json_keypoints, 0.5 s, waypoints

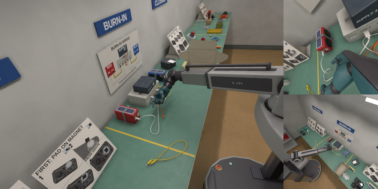R 646 -162 122, 1 97 -23, 72 -16 -67, 44, tips 15 5 121, 15 91 121, 7 36 86, -8 31 78, -18 32 70. Base. Camera 452 616 785, 29 -76 -58, -96 -25 -15
{"arm": {"points": [644.8, -278.8, 149.4, 623.0, -156.7, 143.6, 669.1, -167.1, 100.7], "thumb": [15.0, 4.6, 120.7], "index": [15.0, 91.1, 121.3], "middle": [6.6, 35.8, 86.4], "ring": [-8.4, 31.5, 78.0], "little": [-18.3, 32.3, 70.1]}, "base": [0.0, 0.0, 0.000]}

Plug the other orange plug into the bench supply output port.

{"arm": {"points": [667.2, -277.0, 165.2, 621.1, -181.4, 106.4, 654.3, -179.7, 94.0], "thumb": [16.7, 24.3, 104.2], "index": [17.0, 70.1, 105.1], "middle": [6.6, 35.8, 86.5], "ring": [-8.4, 31.4, 77.8], "little": [-18.0, 32.1, 70.0]}}
